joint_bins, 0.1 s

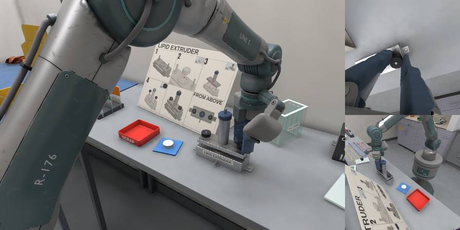R joints 30 34 85 0 61 -150, 561 -302 74, 0 1 -100, -86 -50 0, 27. Torso joints 32. Camera -7 -267 473, 84 26 -47, 28 -96 -4

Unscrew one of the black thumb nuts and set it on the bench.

128 127 129 128 127 148 118 128
